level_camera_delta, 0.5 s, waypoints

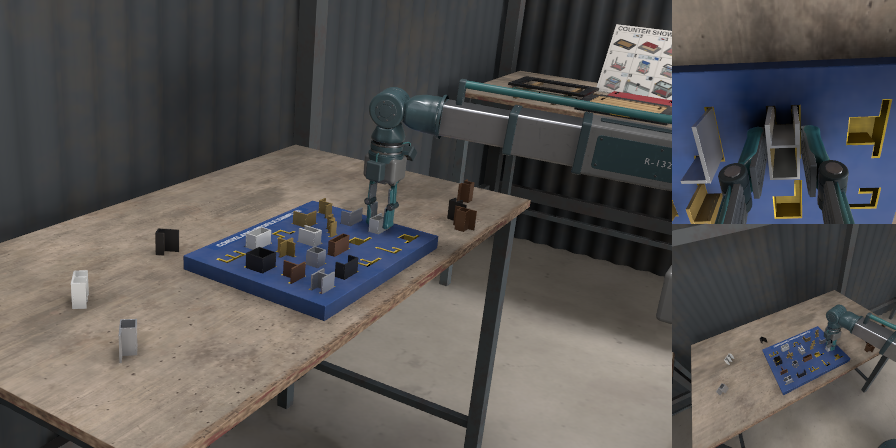R 125 563 1524, 0 100 0, 84 1 -55, 26. Base. Camera 1465, 2 36 93, 100 -6 0

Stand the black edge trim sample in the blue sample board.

R501481501500500499506
